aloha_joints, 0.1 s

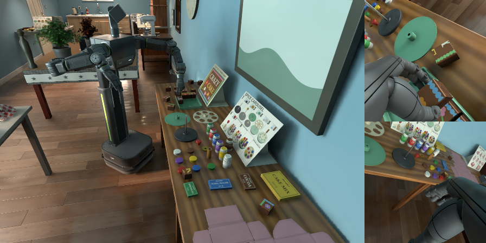R joints 126 104 -114 134 -108 71 -148, 392 -379 288, 0 0 -100, 100 0 0, 81, tips 13 -10 103, 18 89 104, 3 90 105, -11 90 102, -24 88 86. L joints 85 35 -105 82 94 -50 -12, 555 125 115, -15 20 -97, -52 82 25, 31, tips 13 -17 104, 20 -60 105, 6 -60 105, -8 -35 48, -18 -34 44. Torso joints 778. Base. Camera 1364 -1234 806, -42 74 -53, 87 50 2
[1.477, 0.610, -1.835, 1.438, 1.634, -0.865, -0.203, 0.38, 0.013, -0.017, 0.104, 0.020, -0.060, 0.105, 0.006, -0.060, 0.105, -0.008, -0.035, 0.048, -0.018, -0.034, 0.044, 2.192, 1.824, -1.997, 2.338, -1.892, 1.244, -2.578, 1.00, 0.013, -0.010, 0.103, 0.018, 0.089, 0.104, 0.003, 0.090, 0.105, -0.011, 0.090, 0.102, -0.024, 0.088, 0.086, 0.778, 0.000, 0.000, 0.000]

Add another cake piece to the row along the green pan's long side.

[1.444, 0.495, -1.831, 1.231, 1.661, -0.843, -0.215, 0.20, 0.013, -0.024, 0.103, 0.019, -0.058, 0.105, 0.005, -0.057, 0.104, -0.009, -0.035, 0.048, -0.018, -0.035, 0.043, 2.199, 1.822, -1.986, 2.338, -1.880, 1.256, -2.580, 1.00, 0.013, -0.010, 0.103, 0.018, 0.089, 0.104, 0.003, 0.090, 0.105, -0.011, 0.090, 0.102, -0.024, 0.088, 0.086, 0.774, 0.000, 0.000, 0.000]
